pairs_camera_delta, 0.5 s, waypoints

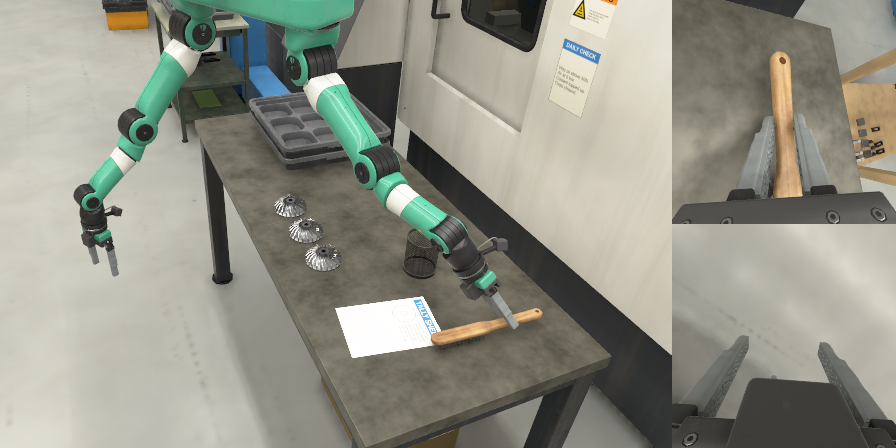R -691 125 1726, -4 81 58, -82 -36 44, 80. L 372 209 1244, 58 77 27, 31 9 -95, 21. Base. Camera 1627, 4 -81 -58

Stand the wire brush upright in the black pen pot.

R: position x=+0 y=+0 z=+0 | L: position x=+18 y=-122 z=-82 rotation rx=+9.7 ry=+15.6 rz=-20.2 grip=-21 | base forward=+0 left=+0 turn_left=+0.0
